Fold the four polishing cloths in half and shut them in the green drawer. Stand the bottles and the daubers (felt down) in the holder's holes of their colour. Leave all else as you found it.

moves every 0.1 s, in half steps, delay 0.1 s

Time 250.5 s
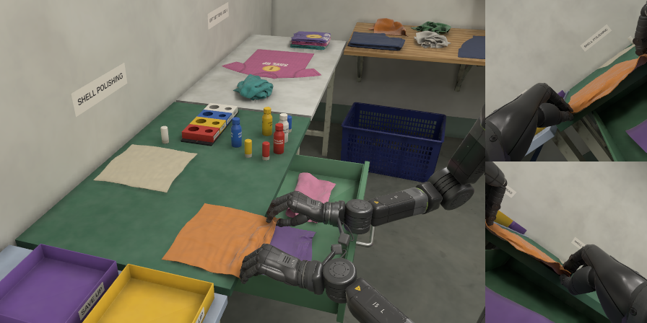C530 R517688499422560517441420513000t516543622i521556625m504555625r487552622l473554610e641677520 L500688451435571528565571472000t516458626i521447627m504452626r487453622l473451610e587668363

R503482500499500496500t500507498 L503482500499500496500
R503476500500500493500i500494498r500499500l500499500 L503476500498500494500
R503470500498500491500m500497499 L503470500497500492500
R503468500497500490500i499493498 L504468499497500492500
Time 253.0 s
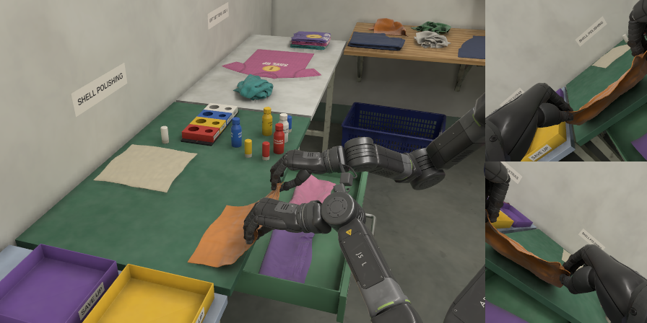C530 R520659500449585511417447518000t516543623i521556625m504553625r487550622l472552610e622667531 L504659452456587520580549465000t516458626i521446627m504452626r487453622l473451610e566651361

R504464505497500490500 L506464505496500491500
R504464505497500490500 L505462504496500491500
R504464505497500490500 L505464506496500491500
R504464505499500488500 L506466505497500492500
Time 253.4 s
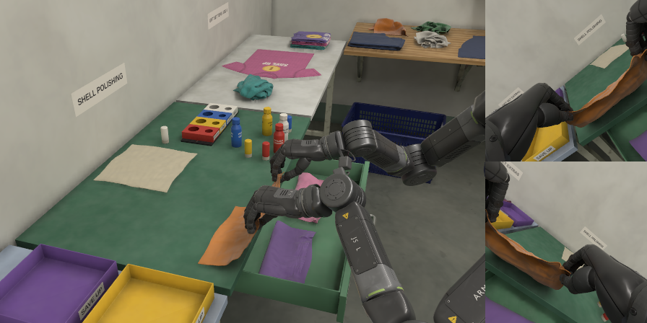C530 R520653500455589510413454519000t516543623i521556625m504553625r487550622l472552610e616664531 L505653453461590518583543463000t516458626i521446627m504452626r487453622l473451610e562648364

R505464506499500488500 L508466507497500492500
R508466507499500488500 L509466506497500492500
R510468507497500490500 L512468509496500491500e476478518
R513468508498500491500 L514468509497500492500
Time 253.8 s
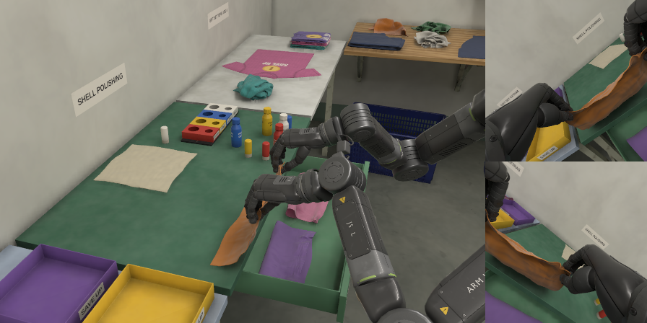C530 R521647501462592509410461519000t516543623i521556625m504553625r487550622l472552610e610660531 L506647454466593516585538463000t516458626i521446627m504452626r487453622l473451610e558644367

R516470511497500492500 L516470511497500492500
R518472511497500492500e486482511 L518472511497500492500
R520472513498500491500 L520472513497500492500
R520472513500500493500 L520472513496500495500
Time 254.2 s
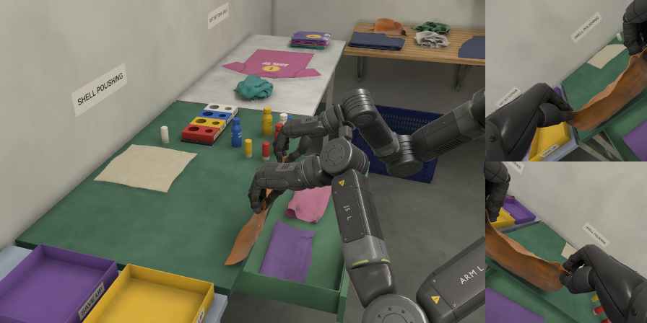C530 R524642503467594507408466520000t516543623i521556625m504553625r487550622l472552610e607656533 L509641456471595513587532462000t516458626i521446627m504452626r487453622l473451610e554641372

R518472511500500493500 L520472513496500495500
R518474511500500493500 L520474513497500492500
R520474513497500492500 L520476513497500492500
R520476513497500492500 L520476513497500492500
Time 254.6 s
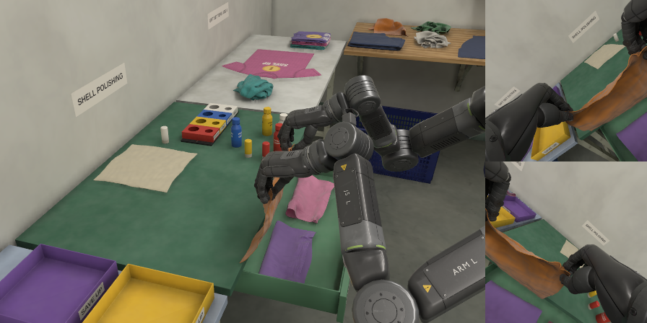C530 R528637505472596507406471520000t516543623i521556625m504553625r487550622l472552610e605653534 L513637458475596511588528461000t516458626i521446627m504452626r487453622l473451610e551639377

R521480514498500494500 L521480514496500495500
R524484515501500494500 L523484518498500497500
R526490518 L526492518498500497500
R524492519500500497500 L527494520
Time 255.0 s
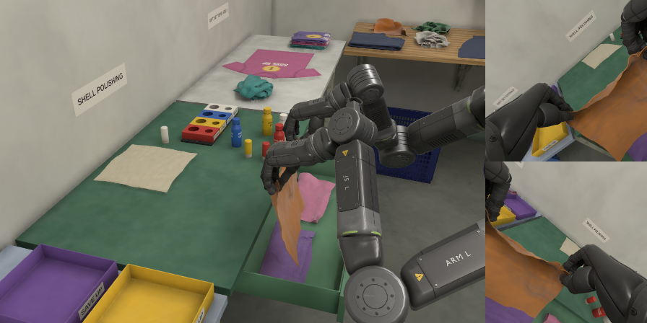C530 R532634508476597506405475520000t516543623i521556625m504553625r487550622l472552610e605652536 L517634461478597510589524461000t516458626i521446627m504452626r487453622l473451610e549637382

R526496521 L526496521500500497500
R526498521499500498500 L526498521
R526500521499500498500 L526498521499500498500
R527500522 L526500521499500498500
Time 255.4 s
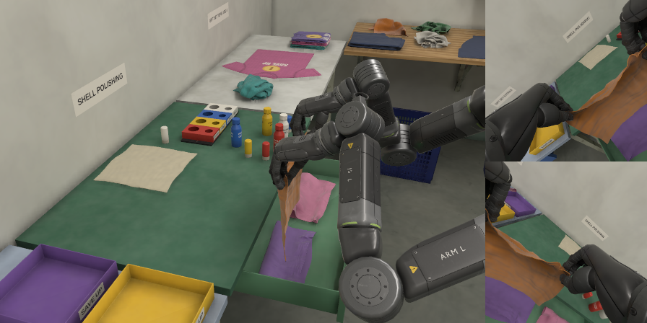C530 R536633512477597505405476520000t516543623i521556625m504553625r487550622l472552610e608653539 L521633465479597509589523461000t516458626i521446627m504452626r487453622l473451610e549637387

R526498521500500497500 L526500521
R527500520 L526500521499500498500
R526502518 L526500518
R528502517499500498500 L525502516
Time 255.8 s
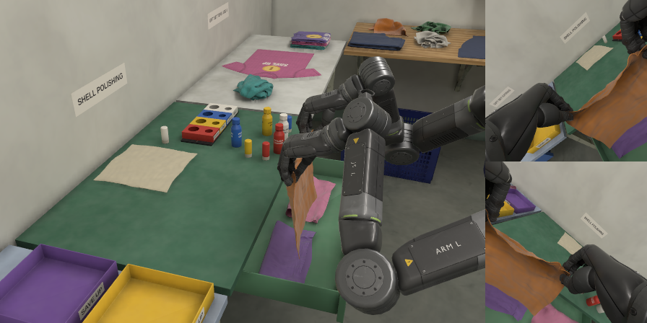C530 R541634516478597505405478520000t516543623i521556625m504553625r487550622l472552610e611654542 L526634469480598509589521461000t516458626i521446627m504452626r487453622l473451610e549637392

R525504514 L527506512
R526508508 L526510508500500497500
R524514502 L525514504
R523516498 L523516498
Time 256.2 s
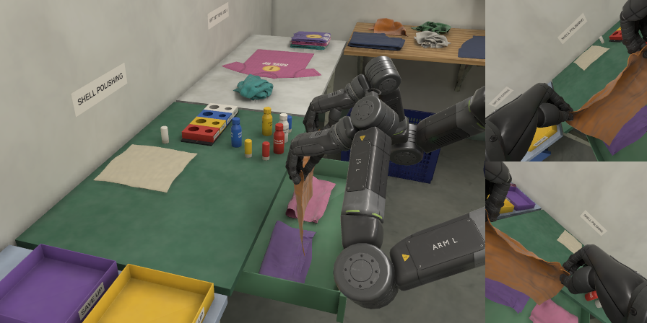C530 R546635519479598505405478520000t516543623i521556625m504553625r487550622l472552610e616656543 L531635472481598509590520461000t516458626i521446627m504452626r487453622l473451610e550639394

R524520495 L524518495e506508491
R522520493 L522520493e506510488
R522518493 L521520492
R520516493 L520518493
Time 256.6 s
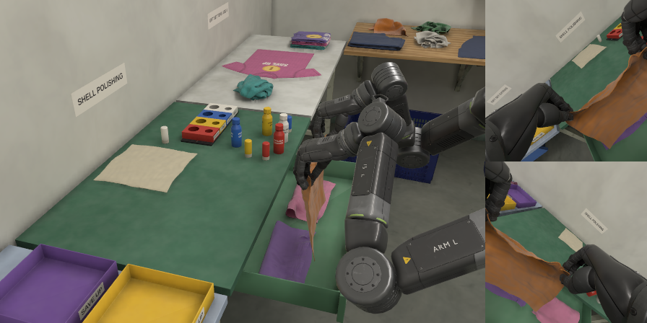C530 R550639518479598505405478521000t516543623i521556625m504553625r487550622l472552610e621659544 L535639471482598508590520461000t516458626i521446627m504452626r487453622l473451610e551641393

R515512494 L514512495
R509508496 L510508497
R506502498
L503500498
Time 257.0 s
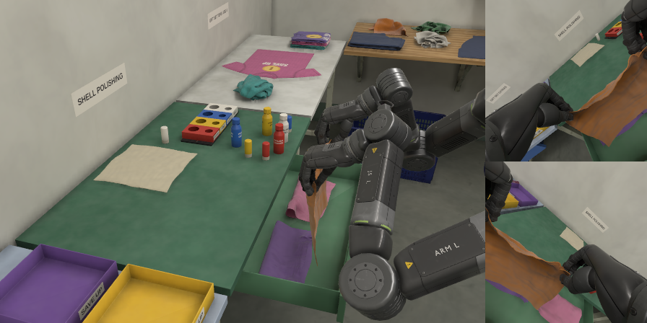C530 R553642517479598505405478520000t516543623i521556625m504553625r487550622l472552610e623660543 L538642470482598509590520461000t516458626i521446627m504452626r487453622l473451610e552643392

hold
hold
hold
hold
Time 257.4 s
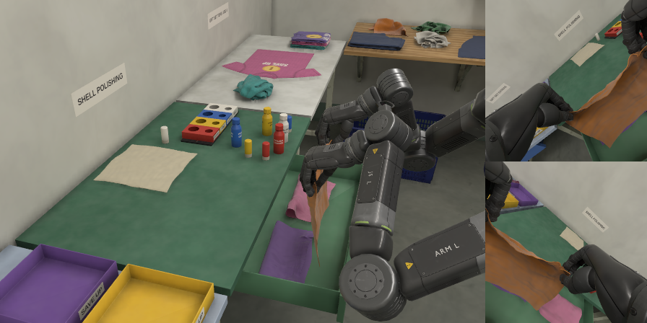C530 R553642517479598505405478520000t516543623i521556625m504553625r487550622l472552610e623660543 L538642470482598509590520461000t516458626i521446627m504452626r487453622l473451610e552643392

R502498496
hold
hold
hold
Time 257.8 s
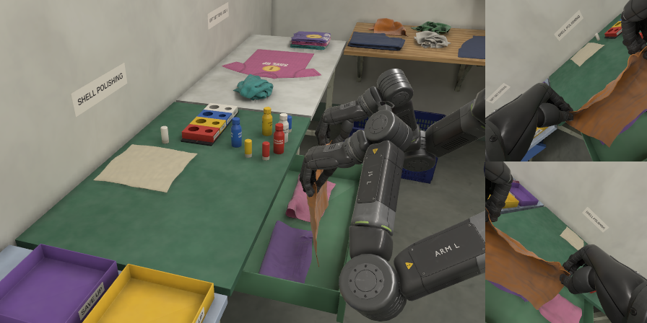C530 R553642517479598505405478521000t516543623i521556625m504553625r487550622l472552610e623660543 L538642470482598508590520461000t516458626i521446627m504452626r487453622l473451610e552643392

hold
hold
hold
hold
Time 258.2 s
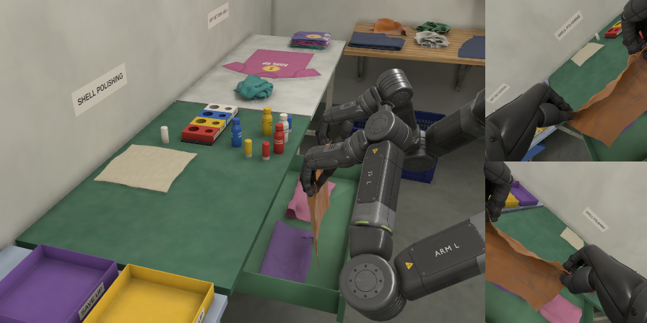C530 R553642517479598505405478520000t516543623i521556625m504553625r487550622l472552610e623660543 L538642470482598508590520461000t516458626i521446627m504452626r487453622l473451610e552643392

hold
R502500499
R500504497 L501502494
R501510494 L500508493
R498516491499502498500 L494516489500500503500
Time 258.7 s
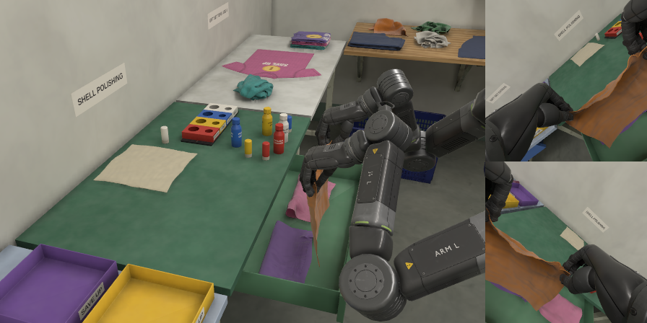C530 R553643517479598505405478520000t516543623i521556625m504553625r487550622l472552610e624661543 L537643470482598508590520461000t516458626i521446627m504452626r487453622l473451610e552643391

R497522490 L493522488
R493528490 L490526487
R492530493 L491528492
R492530496 L488528494
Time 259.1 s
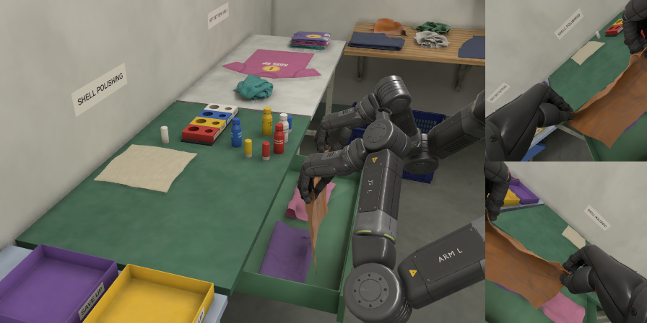C530 R552648515480598504405479521000t516543623i521556625m504553625r487550622l472552610e627663542 L536647468481598508589521461000t516458626i521446627m504452626r487453622l473451610e554645387

R492530499 L486528498
R488532501 L487530500
R487530502 L486530501
R485528504 L484528502
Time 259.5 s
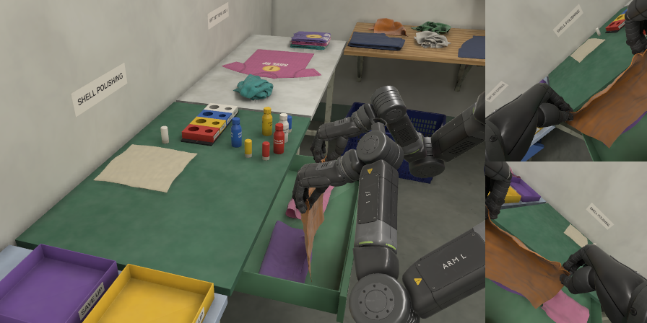C530 R550654515480598504405479521000t516543623i521556625m504553625r487550622l472552610e630665541 L533653468481598508589521460000t516458626i521446627m504452626r487453622l473451610e556648384

R484526505 L482524503
R479526506 L481524504
R478524507 L479524506
R478522507 L478524507
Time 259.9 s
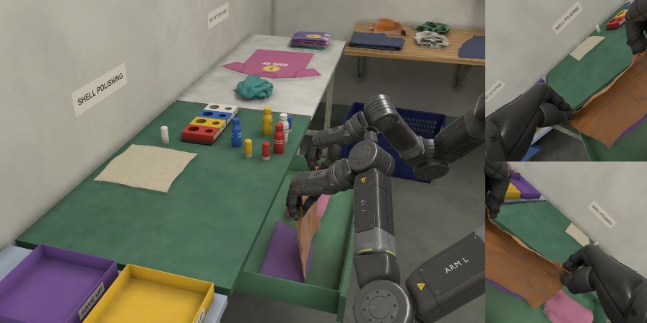C530 R546660516480598504405479521000t516543623i521556625m504553625r487550622l472552610e632666540 L529659469481598508589521461000t516458626i521446627m504452626r487453622l473451610e557649382

R479522508 L478522507
R479522508 L478522507e499500496
R479522508 L479522506
R478522507 L478522507
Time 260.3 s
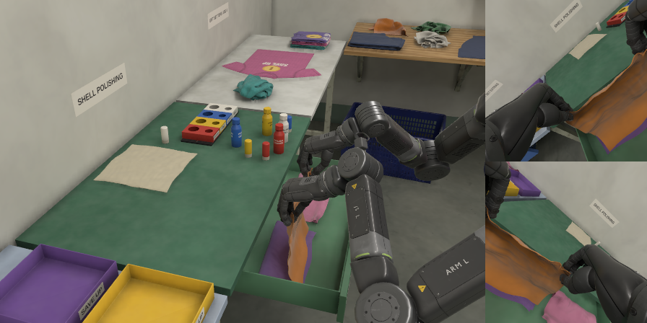C530 R541664518480598504405479521000t516543623i521556625m504553625r487550622l472552610e632667540 L525664470481598508589521460000t516458626i521446627m504452626r487453622l473451610e557649382

R478522507 L478524507
R479522508 L480524507
R479522508 L480524507
R479524508 L480522507
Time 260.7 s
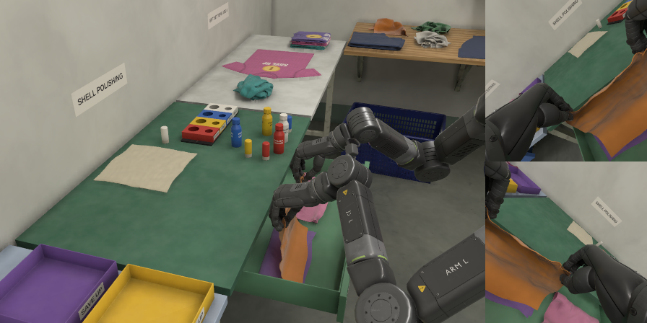C530 R537669520480598504405479521000t516543623i521556625m504553625r487550622l472552610e632667539 L520669472481598508589521461000t516458626i521446627m504452626r487453622l473451610e558650382

R479524508 L479524506
R479524508 L480524507
R480524507 L482524506
R480524507 L482524506
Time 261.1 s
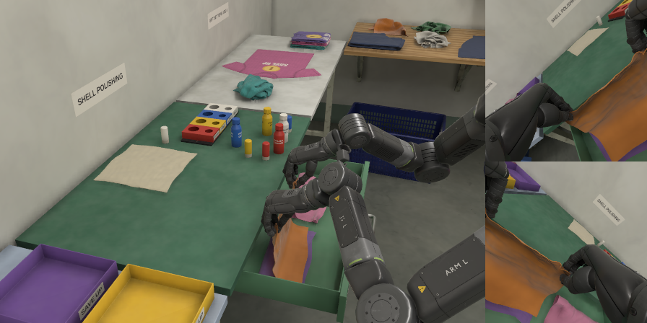C530 R532674522480598504405479521000t516543623i521556625m504553625r487550622l472552610e631667538 L516674473481598508589521461000t516458626i521446627m504452626r487453622l473451610e559651383

R480524507 L482526506
R480524507 L482526506
R482524506 L484526505
R484522505 L484522505
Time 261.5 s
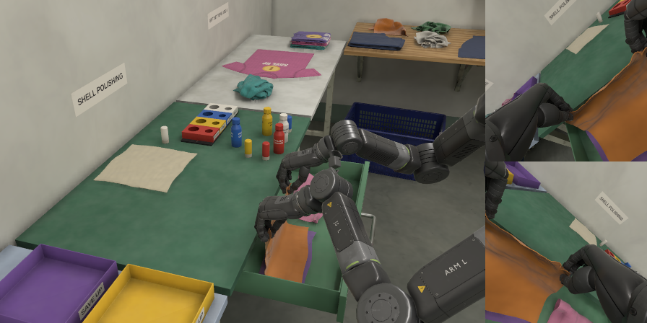C530 R528680523480598504405479521000t516543623i521556625m504553625r487550622l472552610e631668537 L512679475481598508589521460000t516458626i521446627m504452626r487453622l473451610e560653384

R486520505 L485520504
R488514504 L490514503
R492508503 L494510502
hold
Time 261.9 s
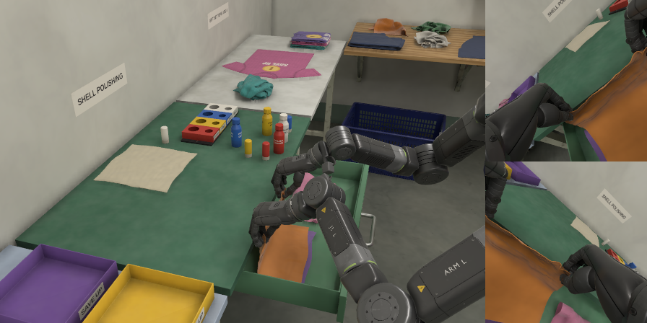C530 R525684524480598504405479521000t516543623i521556625m504553625r487550622l472552610e630668537 L509683476481598508589521461000t516458626i521446627m504452626r487453622l473451610e560653385

R500500500
hold
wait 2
R504502499501500502500 L504502499501500502500e499498496
R507506500502498503500 L509506498
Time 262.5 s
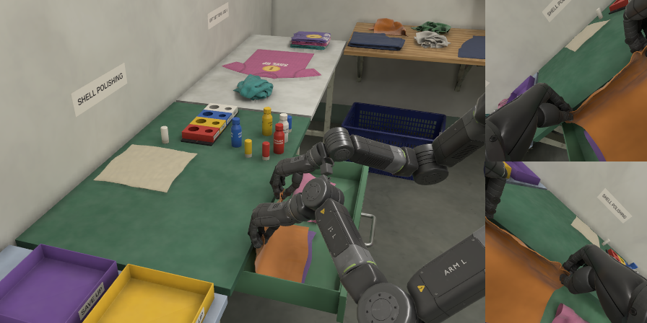C530 R525684524480598504405479521000t516543623i521556625m504553625r487550622l472552610e630668537 L509684476481598508589521461000t516458626i521446627m504452626r487453622l473451610e560653385

R512510499502498506500 L515510496502500503500
R514514499503500508500 L522514496502500506500
R517518500502500509500 L524520495503500508500
R517520500502500509500e534508505 L525522494503500508500
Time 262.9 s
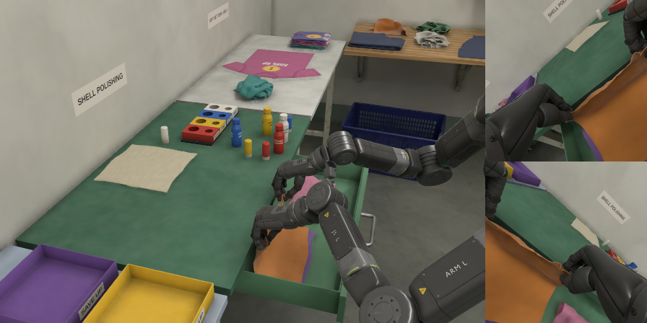C530 R526687524476597506405475521000t516543623i521556625m504553625r487550622l472552610e635670536 L512686475478597510589524461000t516458626i521446627m504452626r487453622l473451610e562655383

R517522500503500510500 L524522495503500508500
R519524498503500510500 L524522495503500508500
R518522497503500510500 L524522495504500509500
R518522497503500510500 L525522494504500509500
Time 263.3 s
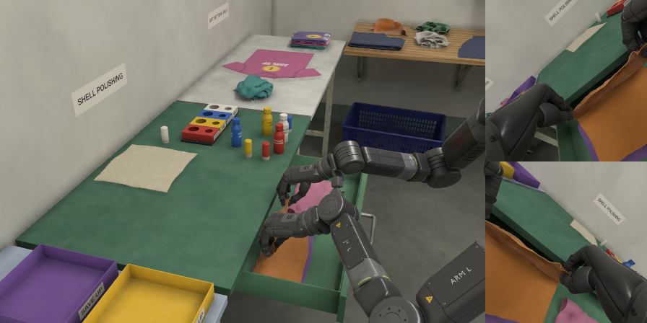C530 R529691524469595507407469520000t516543623i521556625m504553625r487550622l472552610e642672536 L516691475473596512587530461000t516458626i521446627m504452626r487453622l473451610e566659381

R516524498503500510500 L525524494504500509500
R517524500502500509500 L524524495504500509500
R516524501502500509500 L521526494504500509500
R514524499502500509500 L521526494503500508500
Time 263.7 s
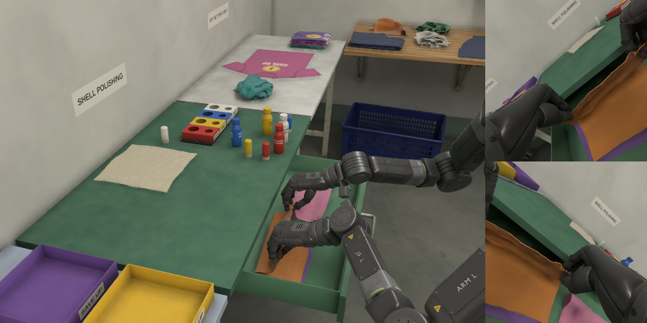C530 R532696524463593508409462519000t516543623i521556625m504553625r487550622l472552610e648673534 L520695474467593515585536462000t516458626i521447627m504452626r487453622l473451610e571663378

R515526496502500509500 L518528494502500506500e517510492
R513526498502500509500 L516526495502500506500e515510494
R513524498502500509500 L516528495502500506500e518510494
R512526499503500508500 L518528497502500506500e521514494
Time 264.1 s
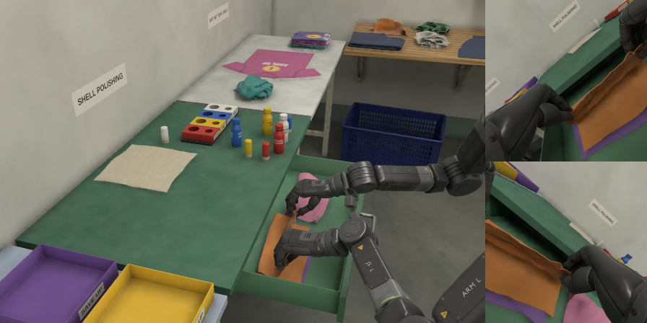C530 R535701524458590509412457519000t516543623i521556625m504553625r487550622l472552610e654675531 L524701473463591517584541463000t516458626i521447627m504452626r487453622l473451610e575665377

R512524499502500506500 L516524495502500506500e519512496
R509520498502500506500 L515522496502500506500e516510495
R509514498501500504500 L510516497
R506510498501500504500 L506512498502500503500
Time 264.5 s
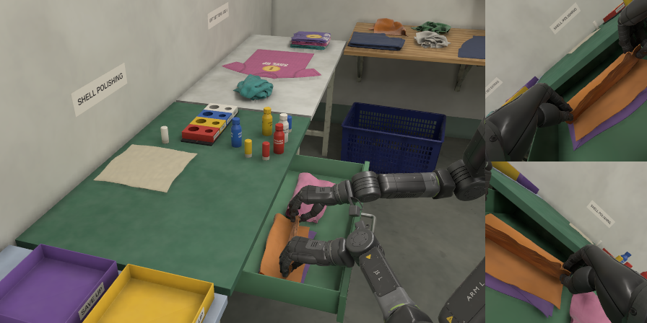C530 R536706523454588510414453518000t516543623i521556625m504553625r487550622l472552610e657676528 L527706473459590518582544464000t516458626i521447626m504452626r487453622l473451610e578667376

R503506500 L502504499
L502502499
hold
hold
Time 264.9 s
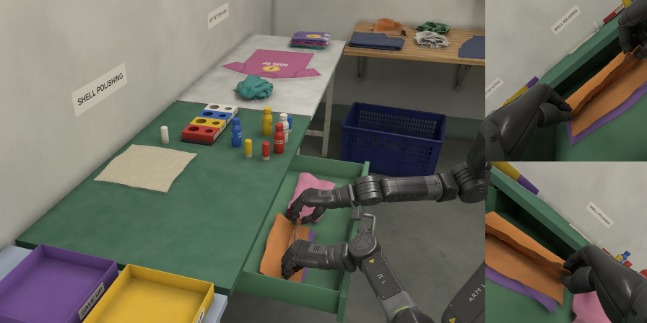C530 R537707523453587510414452518000t516543623i521556625m504553625r487550622l472552610e658677527 L527707472458589519581546464000t516458626i521447626m504452626r487453622l473451610e579668376

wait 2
L499498498
R498498501
L496498498
hold
L499500498
hold
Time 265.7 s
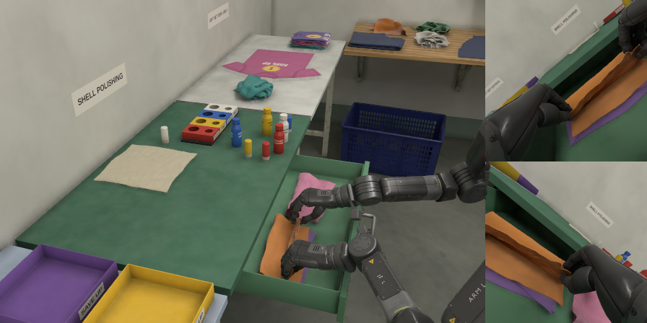C530 R537707524453587510414452518000t516543623i521556625m504553625r487550622l472552610e658677527 L527707472458589519581546464000t516458626i521447626m504452626r487453622l473451610e579667376

hold
R503496500t500505498i499496498m500501499r500502500l500502500 L503496498t500486495i499508497m500502498r500497501l499498500
R504492499t499490501i500508500m500512501r500509500l498511502 L505492496t500503499i500491501m499487500r499488501l497487502
R506490498t499474502i500520501m500523501r499527501l499525501 L505490496t500517499i500477500m500475500r498470502l498473501
R506490498t499469502i500521501m500520501r500529500l501529499 L506490498t500528499i500473500m500466501r500472501l499473500
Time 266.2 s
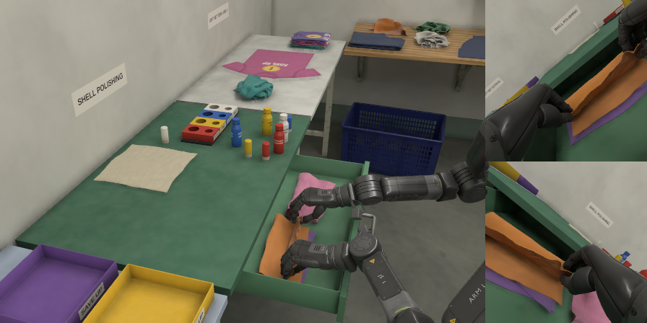C530 R537706524453587511414452518015t515534624i521564626m504565626r487561623l470564611e659677527 L527706472458589519581546464007t515462625i521440628m503440626r486440623l470438611e579667375

R508492497i500518500m500516500l502520498 L507492500t500527499i500479498m501478499r501483499l502480498
R508492497m500509499r501509499l501510498 L506492498i500489498r502491498l502489498
R506492495l500503499 L506492498t500506499r501495498l502494499
R505490496 L508490497
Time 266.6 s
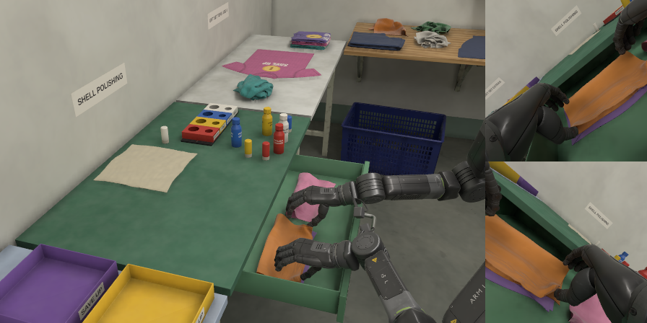C530 R539704523453587511414452518054t515512625i521581626m504581625r488582622l472584609e660676528 L529705472458589519581546464054t515488624i521419626m504419625r487420622l472417609e579667375

R506488498m500501500 L508488497
R508484497 L508484497r500499500
R508478497 L506478498
R506472498 L506470498
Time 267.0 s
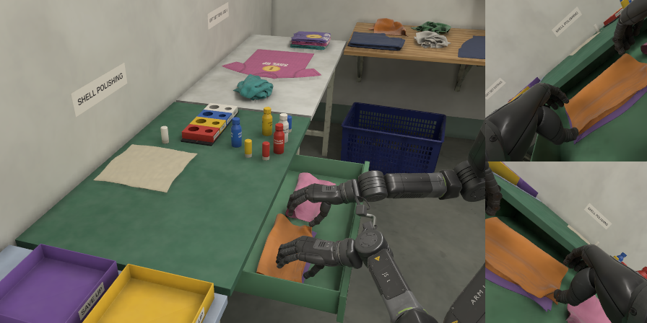C530 R540702523453587510414452518055t515511625i521582626m504582625r488582622l472584609e661676528 L530702471459589519581546464055t515488624i521418626m504418625r487418621l473415609e579667374

R502460499 L502460499
R500452500 L500452500e483490500
R497440500 L497442500e477486502
R496436501 L496436501e476484505
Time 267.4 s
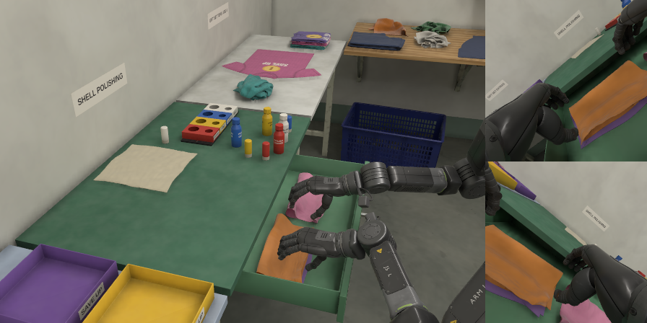C530 R540693523453588510414452518055t515511625i521582626m504582625r488582622l472584609e660675531 L530693471458589519581546464055t515488624i521418626m504418625r487418622l473415609e577666374

R491432502 L491432502e476484508
R490434503 L488432504e474484512
R488438504 L488438504e475486514
R486444505 L486444505e477484512
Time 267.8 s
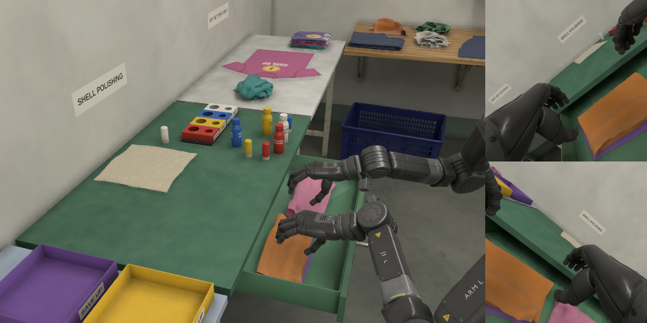C530 R538681523453587510414452518055t515511625i521582626m504582625r488582622l472584609e654673535 L528681472458589519581546464055t515488624i521418626m504418625r487418622l473415609e572663375

R488456504 L488456504
R490466503 L490468503
R493480500 L493482500
hold
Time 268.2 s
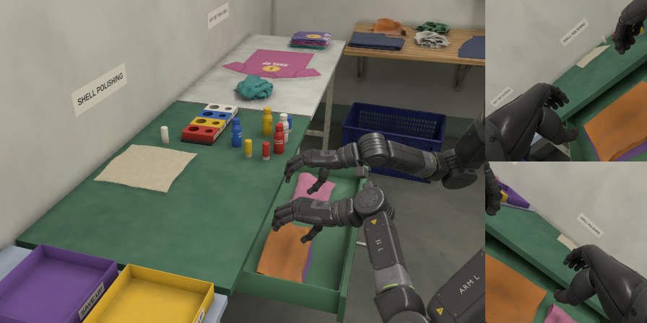C530 R536674524453588510414452518055t515511625i521582626m504582625r488582622l472584609e650672537 L526674472459589519581545464055t515488624i521418626m504418625r487418622l473415609e569660377

hold
hold
hold
B506500500
B516500500
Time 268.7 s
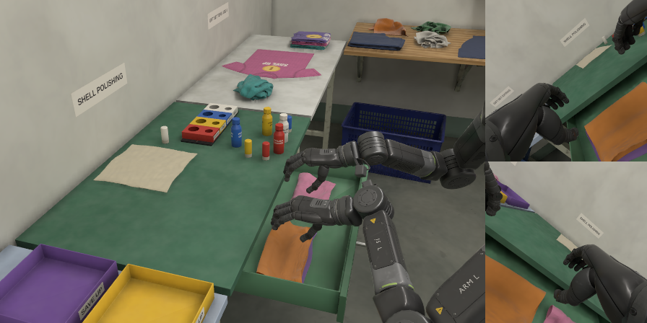C530 R536674524453587511414451518055t515511625i521582626m504582625r488582622l472584609e649672537 L526674472458589519581546464055t515488624i521418626m504418625r487418622l473415609e568660377

B527499500
B538499500
L494502502 B548498500
B555498500
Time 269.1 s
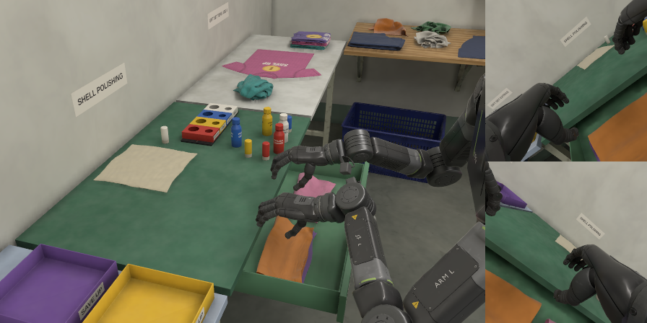C530 R522674529453587511414451518055t515511625i521582626m504582625r488582622l472584609e635672542 L512674477458589519581546464055t515488624i521418626m504418625r487418622l473415609e555660382

B560498501
B564499501
B566499500
B565498500
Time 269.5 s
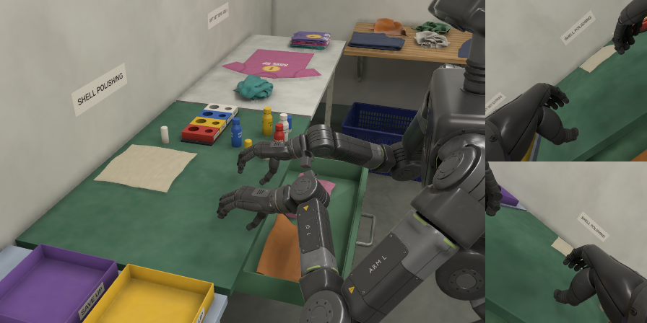C530 R497674537453587510414452518055t515511625i521582626m504582625r488582622l472584609e610672551 L487674486458589519581546464055t515488624i521418626m504418625r487418622l473415609e530661391

B563498500
B557498500
B551499500
B542499500
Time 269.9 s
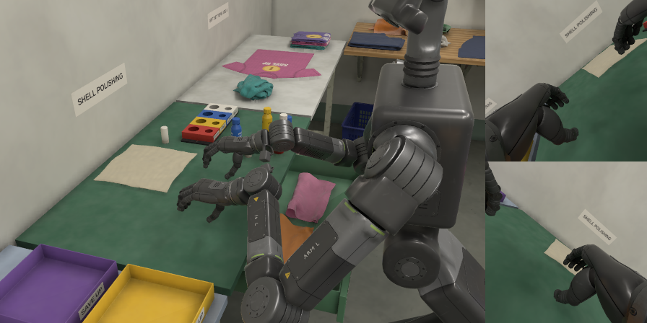C530 R473674546453588510414452518055t515511625i521582626m504582625r488582622l472584609e587672559 L463674495459589519582545464055t515488624i521418626m504418625r487418622l473415609e507660399

B532499500
B521499500
B510500501
hold
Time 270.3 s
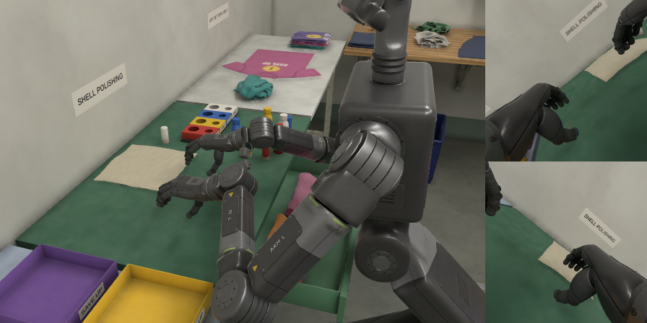C530 R464674549453588510414452518055t515511625i521582626m504582625r488582622l472584609e578672563 L454674498459589519582545464055t515488624i521418626m504418625r487418622l473415609e497661402

hold
hold
hold
hold
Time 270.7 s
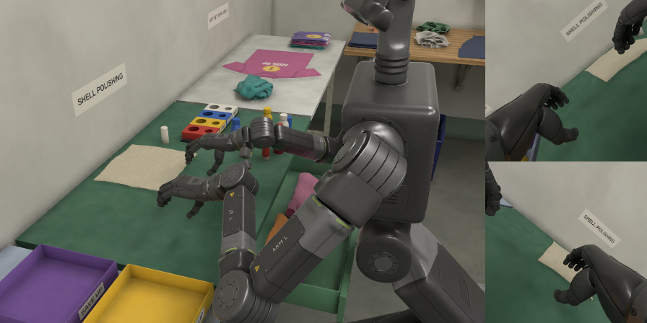C530 R464674549453587510414452518055t515511625i521582626m504582625r488582622l472584609e578672563 L455674497458589519582546464055t515488624i521418626m504418625r487418622l473415609e498660402

hold
R502498499
hold
hold
hold
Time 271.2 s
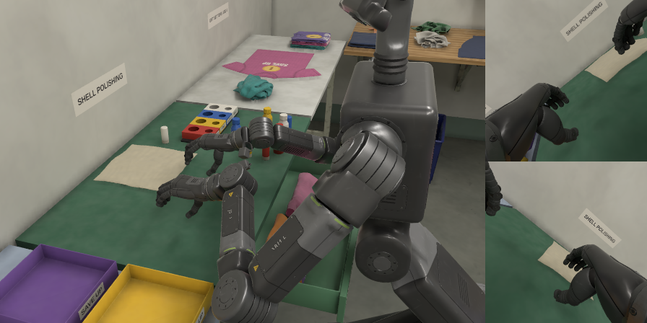C530 R464674549453587510414452518055t515511625i521582626m504582625r488582622l472584609e578672563 L455674497458589519582546464055t515488624i521418626m504418625r487418622l473415609e498660402

R496498511500502500500 L494498512
R490498523 L486498525500502500500
R482496539500504500500 L477496542501506502500
R476496548500506500500 L471496552501506502500
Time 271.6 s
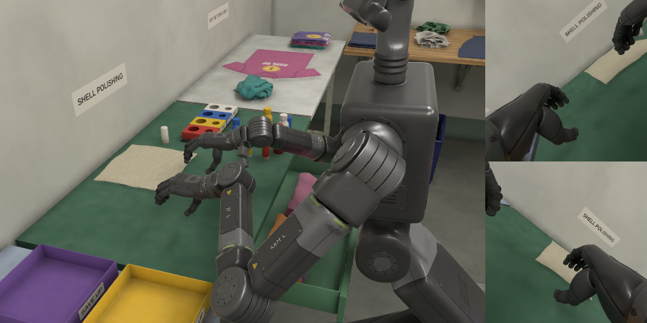C530 R462674553453588511415452519055t515511625i521582626m504582625r488582622l472584609e577671564 L452674502459589519581546463055t515488624i521418626m504418625r487418622l473415609e496660406

R471496559501508502500 L467496562501506502500
R469496563501508502500 L465496566501506502500
R471496564501508502500 L461496569502508503500e477482557
R469494563498508501500 L463496568502508503500
